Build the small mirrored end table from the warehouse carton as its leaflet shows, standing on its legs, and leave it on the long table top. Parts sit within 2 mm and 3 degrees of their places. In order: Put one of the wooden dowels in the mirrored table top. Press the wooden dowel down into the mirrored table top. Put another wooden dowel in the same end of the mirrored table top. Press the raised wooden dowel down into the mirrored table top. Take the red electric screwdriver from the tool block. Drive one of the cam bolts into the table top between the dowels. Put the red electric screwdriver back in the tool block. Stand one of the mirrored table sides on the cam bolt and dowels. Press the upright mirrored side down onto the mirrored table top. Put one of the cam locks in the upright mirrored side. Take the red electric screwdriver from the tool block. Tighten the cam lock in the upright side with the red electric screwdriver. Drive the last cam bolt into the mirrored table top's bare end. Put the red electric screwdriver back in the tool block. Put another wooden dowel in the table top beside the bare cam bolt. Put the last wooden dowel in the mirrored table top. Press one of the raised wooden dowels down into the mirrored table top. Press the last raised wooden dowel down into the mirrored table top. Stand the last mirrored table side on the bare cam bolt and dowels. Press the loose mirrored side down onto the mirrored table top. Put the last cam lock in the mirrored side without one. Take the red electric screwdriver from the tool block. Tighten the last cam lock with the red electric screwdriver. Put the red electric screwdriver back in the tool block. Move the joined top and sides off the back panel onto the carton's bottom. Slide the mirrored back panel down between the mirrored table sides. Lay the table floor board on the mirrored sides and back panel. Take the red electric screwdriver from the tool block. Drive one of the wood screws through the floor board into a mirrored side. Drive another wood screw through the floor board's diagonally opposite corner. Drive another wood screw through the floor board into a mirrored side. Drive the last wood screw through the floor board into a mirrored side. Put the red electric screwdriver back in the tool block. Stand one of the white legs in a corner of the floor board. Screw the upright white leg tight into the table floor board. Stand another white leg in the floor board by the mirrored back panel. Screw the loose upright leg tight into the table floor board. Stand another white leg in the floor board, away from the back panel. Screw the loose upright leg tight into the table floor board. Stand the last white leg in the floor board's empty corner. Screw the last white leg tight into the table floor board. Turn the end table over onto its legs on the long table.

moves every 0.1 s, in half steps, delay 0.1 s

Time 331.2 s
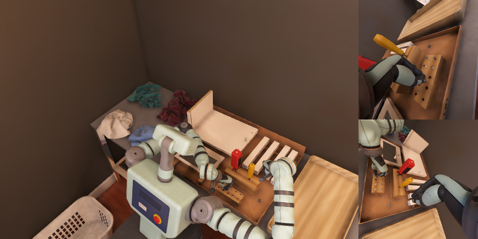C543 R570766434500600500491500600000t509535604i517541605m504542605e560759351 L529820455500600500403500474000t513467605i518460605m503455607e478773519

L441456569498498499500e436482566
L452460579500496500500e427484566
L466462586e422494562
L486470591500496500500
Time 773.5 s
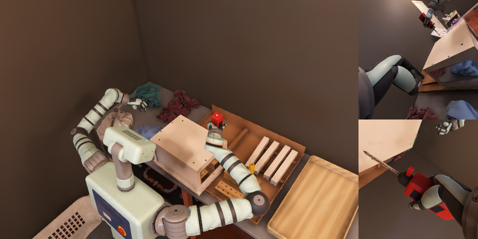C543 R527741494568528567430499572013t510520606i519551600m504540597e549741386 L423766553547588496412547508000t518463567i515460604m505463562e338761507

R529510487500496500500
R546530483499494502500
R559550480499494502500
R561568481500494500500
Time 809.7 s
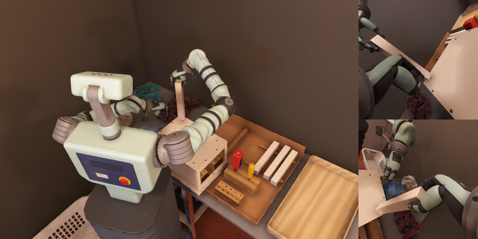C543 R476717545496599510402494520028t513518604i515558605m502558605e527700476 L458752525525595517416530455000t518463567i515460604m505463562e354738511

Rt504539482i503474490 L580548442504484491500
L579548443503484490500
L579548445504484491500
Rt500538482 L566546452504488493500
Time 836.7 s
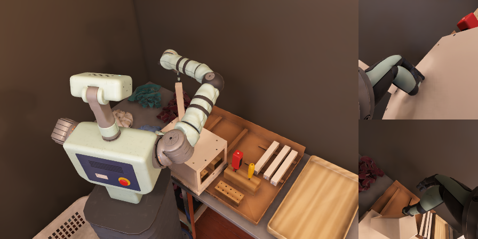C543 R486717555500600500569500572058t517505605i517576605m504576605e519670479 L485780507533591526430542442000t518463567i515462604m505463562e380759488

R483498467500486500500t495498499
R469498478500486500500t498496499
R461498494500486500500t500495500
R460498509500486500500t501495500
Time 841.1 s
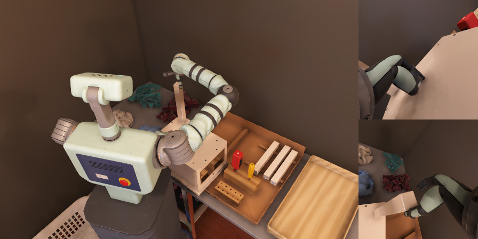C543 R477718551500600501493499600062t512501604i517576605m504576605e530682473 L485780507533591526430542442000t518463567i515463604m505463562e380759488

R463498520500494500500
R476500530500494500500t502505501
R493500537500492500500
R509498536500492500500t499505500
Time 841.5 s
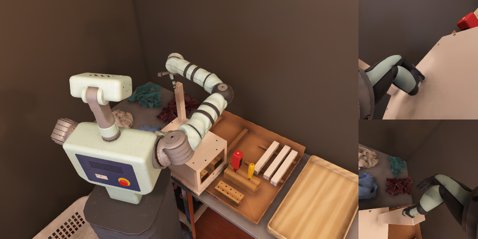C543 R470718554500600500488500599063t516501605i517576605m504576605e525682478 L485780507533591527430542442000t518463567i515462604m505463562e380759488

R524498523500492500500t497504500
R535498511500492500500t496502500
R537500494503492499500t494500500
R533500478502492501500t494497499
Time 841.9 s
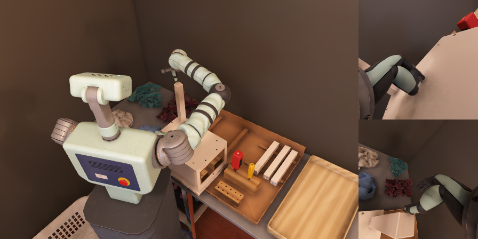C543 R474718560500600500482500598055t517508605i517576605m504576605e523684479 L485780507533591526430542442000t518463567i515462604m505463562e380759488

R520500465500492500500t495494499
R505500458500492500500t498491499
R486498462500492500500t501491499
R470498470500494500500
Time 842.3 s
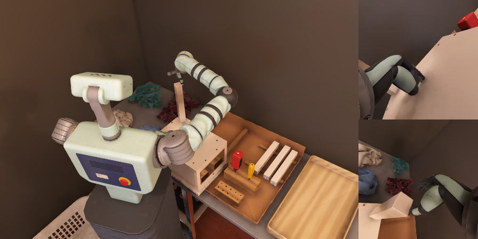C543 R478718554500600501476499597057t509507604i517576605m504576605e530685474 L485780507533591526430542442000t518463567i515463603m505463562e380759488

R460498487500494500500t504496500
R458498504500492500500t505499501
R466498519498492499500t505500501
R478498531499492502500t504503501 Li502511494
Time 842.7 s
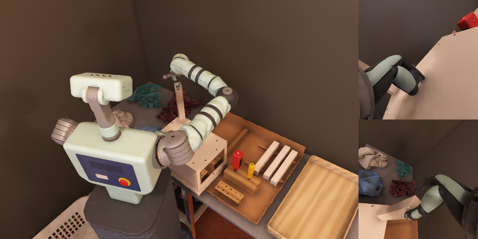C543 R471718550500600501470499595065t511498604i517576605m504576605e528685475 L485780507533591527430542442000t518463567i515462604m505463562e380759488

R493498537500492500500t502505501
R510500534500494500500t499507501 Li502511495
R525500526502492501500t496507500 Li502510495
R536500513502492501500t494505500 Li502511495
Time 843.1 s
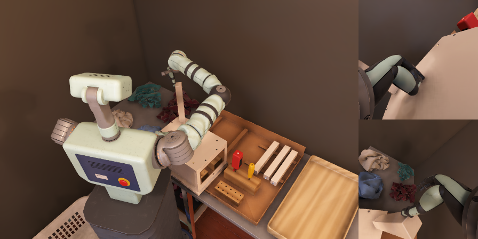C543 R468718557500600500465500594063t519501605i517576605m504576605e523686479 L485780506533591526430542442000t518463567i515461604m505463562e380759488

R540500495500492500500t492501499 Li503512494
R537500478501492498500t492496499
R523500462501492498500t495492499
R504500455500492500500t499491499
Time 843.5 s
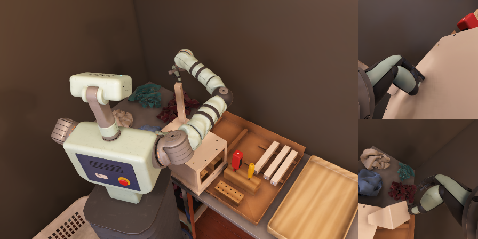C543 R476718557500600500459500591054t510509604i517576605m504576605e528688476 L485780507533591526430542442000t518463567i515463603m505463562e380759488

R486498462500492500500t501492500
R469498471500492500500t503495500
R462498488499492502500t504497500
R459498502499492502500t505500501
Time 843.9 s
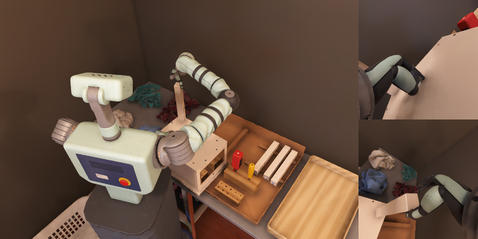C543 R474718550500600501454499589063t508500604i517576605m504576605e530688474 L485780507533591527430542442000t518463567i515462603m505463562e380759488

R466498519500494500500t505502501
R475500532500494500500t504504501
R493500537500492500500t501507501
R509500536500492500500t498508501
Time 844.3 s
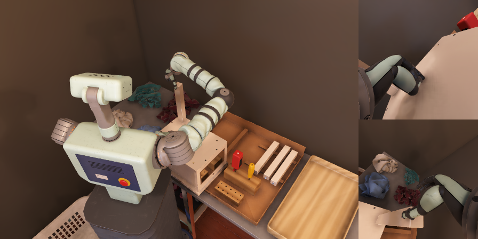C543 R466718553500600500449500586067t516496604i517576605m504576605e525689478 L485780506533591527430542442000t518463567i515462604m505463562e380759488

R525500526500492500500t495507500
R538500512501492498500t493503500
R541500494503492499500t492499499
R536500478502492501500t493494499
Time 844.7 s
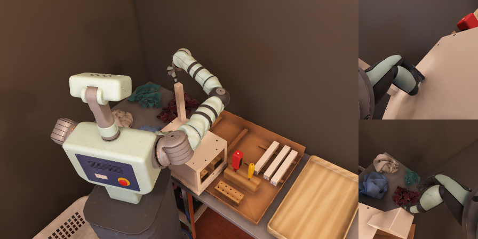C543 R470718558500600500444500583053t517510605i517576605m504576605e523690480 L485780506533591526430542442000t518463567i515462604m505463562e380759488

R522500464500492500500t497491499
R505498458500492500500t500491500
R486498462500492500500t502492500
R470498470500492500500t504495500
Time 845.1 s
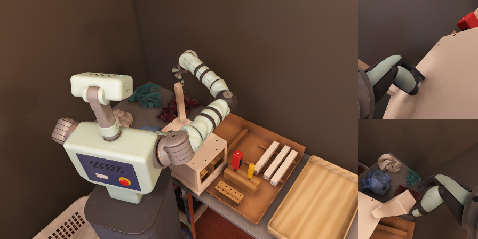C543 R475719552500600501439500579059t508504604i517576605m504576605e529691475 L485780507533591526430542442000t518463567i515463603m505463562e380759488

R462498486499492502500t505498500
R459498502499492502500t506501500
R464498518498494499500
R473500531498494499500t502504500
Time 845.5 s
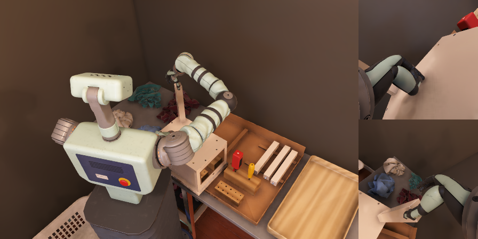C543 R468719548500600501434499576066t512498604i517576605m504576605e528691476 L485780506533591527430542442000t518463567i515462604m505463562e380759488

R493500537500492500500t499504501
R512498535502492501500t497505501
R528498525502492501500t494503501
R538500512501492498500t491500500
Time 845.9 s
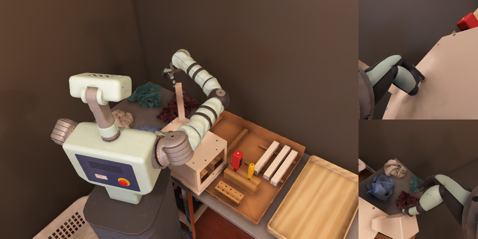C543 R465719555500600500431500572059t520504605i517576605m504576605e521692481 L484780506533591526430542442000t518463567i515461604m505463562e380759488

R543502494501492498500t491496499
R537502478502492501500t493492499
R522500464502492501500t498490499
R506498456500492500500t501492499
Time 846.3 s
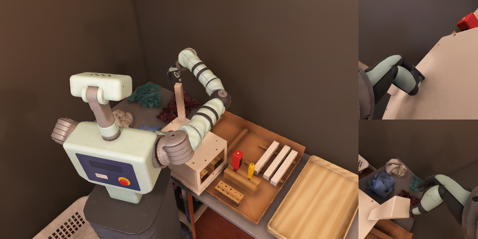C543 R472719555500600500427500568056t509508605i517576605m504576605e524693479 L485780507533591526430542442000t518463567i515463603m505463562e380759488

R486498462500492500500t503494499
R471498472500492500500t505497500
R462498486497492501500t506499500
R461498498497492501500t506501501
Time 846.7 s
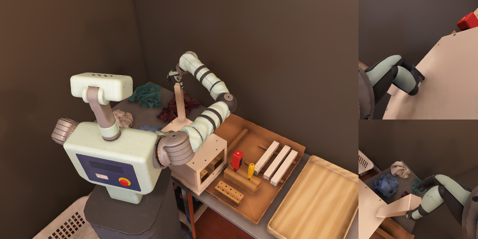C543 R471719548500600501422499563065t508498603i517576605m504576605e528694475 L485780507533591526430542442000t518463567i515463603m505463562e380759488

R471498505t504504501
R486498506t501505501
Rt500506500
R498498499t499506500
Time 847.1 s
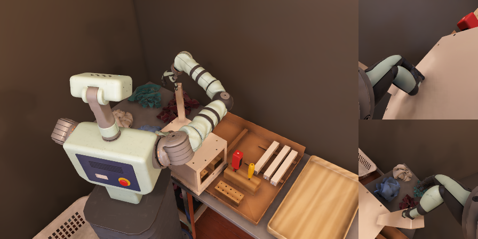C543 R465719548500600500420500560065t515498604i517576605m504576605e525693478 L485780506533591526430542442000t518463567i515462604m505463562e380759488

R487498489t498506500
R484500479t497505500
R513498473t498502500
R547498477t499499500
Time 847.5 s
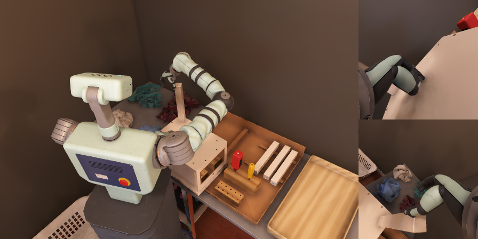C543 R463719545500600500420500560059t514504604i517576605m504576605e526693477 L485780506533591526430542442000t518463567i515462604m505463562e380759488

R562498497
R559498520
R534502521
R506506510
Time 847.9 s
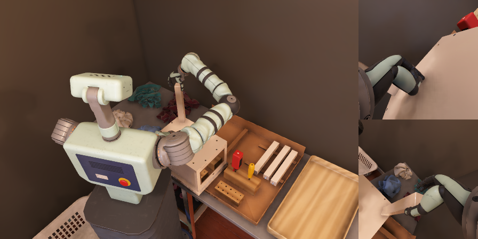C543 R475719545500600500420499560060t513503604i517576605m504576605e531694473 L485780506533591527430542442000t518463567i515462604m505463562e380759488

hold
hold
hold
R500508500
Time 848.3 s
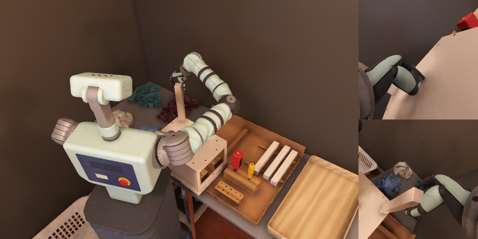C543 R476720546500600500420500560060t513503604i517576605m504576605e531695473 L485780506533591526430542442000t518463567i515462603m505463562e380759488

R500516500
R498512499
hold
hold
